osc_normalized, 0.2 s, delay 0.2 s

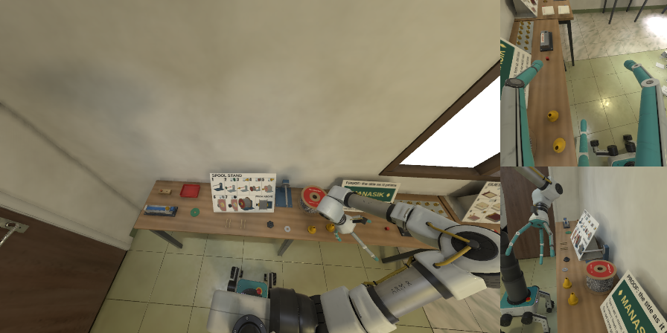R 343 -482 1070, -12 -72 -68, -83 45 -33, 175, tips 0 -96 200, 83 48 200, -83 48 200. Base. Camera 67 -1 1905, 60 9 -79, 14 -99 -1

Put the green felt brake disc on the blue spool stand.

[-0.001, 0.007, 0.004, 0.000, 0.000, 0.000, -1.00, 0.000, 0.000, 0.000, 0.000, 0.000, 0.000, 0.000, 0.000, 0.000, -0.021, 0.215, -0.003]
